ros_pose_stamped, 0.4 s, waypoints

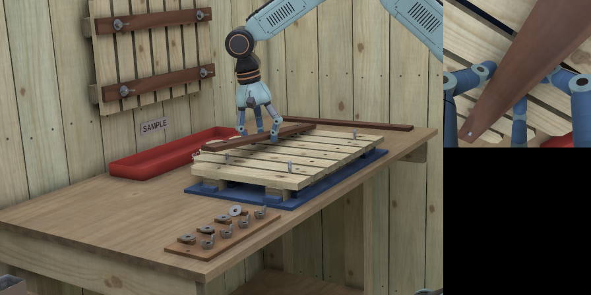R 490 99 80, -13 -11 -99, 98 -14 -11, 41, tips 0 -34 147, 20 14 144, -21 17 144. Base. Camera -215 1596 467, 47 -85 -24, -88 -47 -6
pose: {position: {x: 0.4904, y: 0.0991, z: 0.0799}, orientation: {x: -0.750, y: -0.656, z: 0.083, w: 0.002}}
gripper: {position: 0.0405}
thumb: {thumb_x: 0.0000, thumb_y: -0.0336, thumb_z: 0.1465}
index: {index_x: 0.0198, index_y: 0.0142, index_z: 0.1445}
middle: {middle_x: -0.0211, middle_y: 0.0165, middle_z: 0.1442}
base: {forward: 0.0000, left: 0.0000, turn_left: 0.000}

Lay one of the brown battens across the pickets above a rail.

pose: {position: {x: 0.4904, y: 0.0991, z: 0.0699}, orientation: {x: -0.750, y: -0.657, z: 0.077, w: 0.004}}
gripper: {position: 0.0260}
thumb: {thumb_x: 0.0000, thumb_y: -0.0232, thumb_z: 0.1433}
index: {index_x: 0.0187, index_y: 0.0132, index_z: 0.1441}
middle: {middle_x: -0.0215, middle_y: 0.0052, middle_z: 0.1427}
base: {forward: -0.0001, left: 0.0003, turn_left: 0.000}
